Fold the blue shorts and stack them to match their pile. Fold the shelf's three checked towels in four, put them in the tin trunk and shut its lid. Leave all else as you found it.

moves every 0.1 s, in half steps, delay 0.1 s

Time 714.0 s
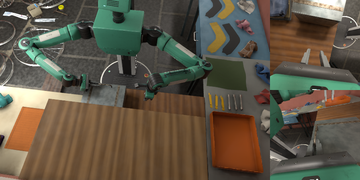C563 R434789410590542505504504400008e314748466 L511778378479598503515500599034e603751414

R498504504494498499500e500498500
hold
R498502504496498501500
R498502504496498501500
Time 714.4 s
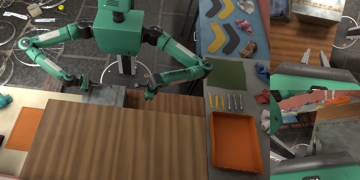C563 R434790411591542505505502400008e314748466 L512778378479598503515500599034e603751414

R498502504496498501500
R498504504494498502500
R498508504493498500500
R499498503500500500500
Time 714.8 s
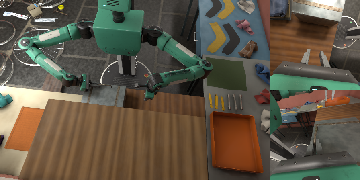C563 R434791411590542504504500400008e314748466 L512778378479598503515500599034e603751414

R499498503498498501500
hold
hold
hold
hold
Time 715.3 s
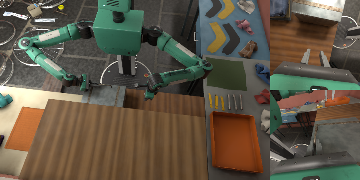C563 R434791411590542504504500400008e314748466 L511778378480598503515500599034e603751414

R498498504496498501532
hold
R498498501496498501500
hold
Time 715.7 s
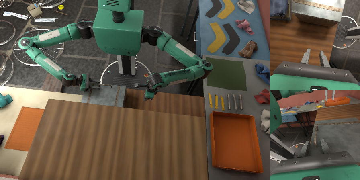C563 R433791411590543504505499400040e314748467 L511778378480598503515500599034e603751414

hold
hold
R498498504 L499498503500500500505
R489494502 L504494509
R477486501500500500503 L508488516500500500510
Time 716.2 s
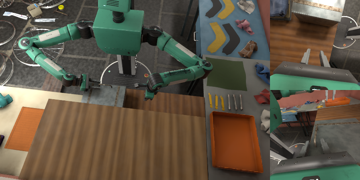C563 R433791411590543504505498400040e314748467 L511778378480598503515500599037e603751414

R465476505498498501500 L514480524
R456468510495494503513 L519476531500500500509
R463460523491488508500 L522474536
R475452534489484512512 L522474536500500500509
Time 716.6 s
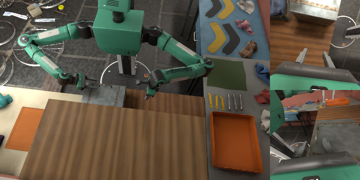C563 R426786412590544505507496400056e312747473 L514774383480598503515500599056e606750417

R481450540489482515500 L522474536
R482450541487480516512 L521474534500500500509
R479450541487480516500e497474517 L519474535
R479452541486480515507e500472514 L521474534500500500508
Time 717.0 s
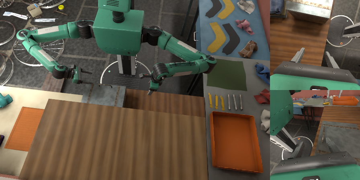C563 R421776419583554512521489403080e310742479 L519769390479598503515500599074e610748422

R485456539486478515500 L521474534
R491462537485476517508 L522476536500500500509
R495464535484476518500 L521474534
R495466535485476517507 L520474537500500500509
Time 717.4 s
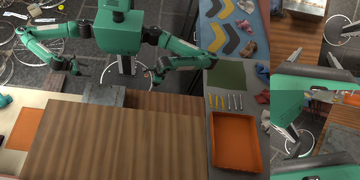C563 R418767427574565518538482409095e310737481 L523764397479598503515500599091e614746427

R495466535485476517500 L520474537
R495466535485478517505 L519474535500500500507
R495468532487480516500 L519476531
R495472528487482513503 L516480528502502499503
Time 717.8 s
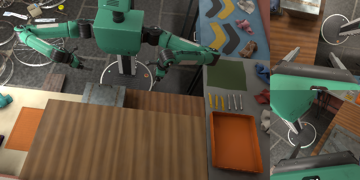C563 R416760434561576521555479419107e311732479 L528758404479598502515501599107e617744432

R496480522491484511500 L513484523
R496486515493490507500 L508488516500500500500
R498492508 L504494509
R501496504498498501500
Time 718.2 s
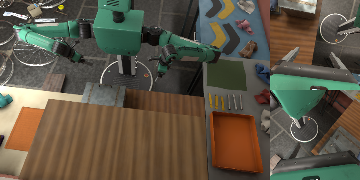C563 R415756439552583521565478428110e312728478 L531755408480598503516500599110e619743436

hold
hold
hold
hold
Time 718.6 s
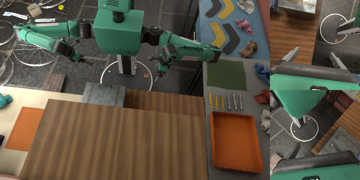C563 R416755439551583521566478428110e312728478 L531755409480598503515500599110e619743436

L499498503
hold
hold
hold
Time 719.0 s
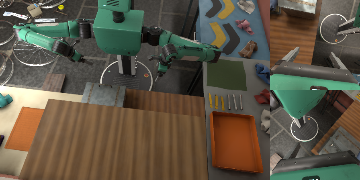C563 R416755439551583521566478428110e312728478 L531755409480598503515500599110e619743436

hold
hold
hold
hold
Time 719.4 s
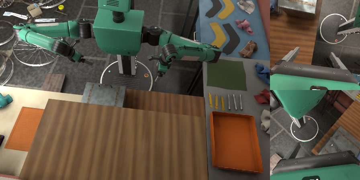C563 R416755439551583521566478428110e312728478 L531755409480598503515500599110e619743436

done
